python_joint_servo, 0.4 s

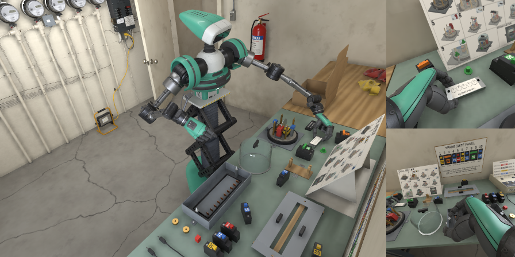R joints -15 53 41 115 91 -71 27, 420 -374 241, 13 69 -72, 98 -17 1, 16, tips 15 25 124, 15 69 125, 6 44 74, -10 40 66, -22 39 59. L joints 60 37 -63 58 75 -37 24, 670 218 19, 3 -43 -90, -100 -7 0, 31, tips 15 -24 124, 24 -70 125, 6 -70 125, -10 -40 59, -21 -39 54. Torso joints 311. Base. Camera 1108 -993 912, -66 49 -57, 64 76 -9
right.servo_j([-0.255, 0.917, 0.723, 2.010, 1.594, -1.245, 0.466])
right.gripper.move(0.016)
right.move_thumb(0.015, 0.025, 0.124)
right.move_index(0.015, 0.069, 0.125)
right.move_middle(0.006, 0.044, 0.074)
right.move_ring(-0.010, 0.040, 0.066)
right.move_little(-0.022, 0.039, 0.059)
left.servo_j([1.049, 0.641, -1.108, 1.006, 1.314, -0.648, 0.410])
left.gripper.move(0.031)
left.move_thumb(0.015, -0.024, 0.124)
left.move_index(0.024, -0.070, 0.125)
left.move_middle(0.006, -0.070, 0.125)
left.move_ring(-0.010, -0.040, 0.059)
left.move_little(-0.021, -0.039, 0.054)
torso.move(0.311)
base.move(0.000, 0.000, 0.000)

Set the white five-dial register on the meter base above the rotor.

right.servo_j([-0.256, 0.916, 0.724, 2.011, 1.594, -1.246, 0.466])
right.move_index(0.015, 0.068, 0.125)
right.move_little(-0.021, 0.039, 0.059)
left.servo_j([1.063, 0.679, -1.119, 1.080, 1.286, -0.671, 0.476])
left.gripper.move(0.016)
left.move_thumb(0.017, -0.046, 0.118)
left.move_index(0.023, -0.060, 0.123)
left.move_middle(0.005, -0.060, 0.122)
left.move_ring(-0.010, -0.041, 0.057)
left.move_little(-0.021, -0.041, 0.051)
